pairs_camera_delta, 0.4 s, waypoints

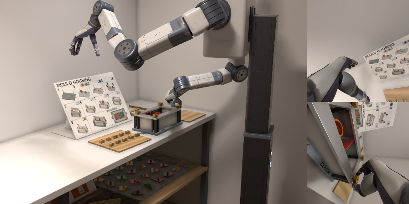R 129 19 2187, 41 54 73, -82 -13 56, 11, tips 15 29 124, 15 65 125, 6 45 63, -10 43 56, -22 42 51. L -308 -226 1852, 0 97 25, 92 10 -39, 96, tips 15 12 123, 21 -106 124, 4 -106 125, -13 -107 122, -28 -104 102. Base. Camera 666, 0 -97 -25

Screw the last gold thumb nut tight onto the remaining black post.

R: position x=+0 y=-1 z=-1 rotation rx=-0.1 ry=+0.0 rz=-0.1 grip=+1 thumb thumb_x=+1 thumb_y=-2 thumb_z=+0 index index_x=+0 index_y=+2 index_z=+0 middle middle_x=+0 middle_y=+0 middle_z=+0 ring ring_x=+0 ring_y=+0 ring_z=+0 little little_x=+1 little_y=-1 little_z=+0 | L: position x=+0 y=+0 z=+0 | base forward=+0 left=+0 turn_left=+0.0
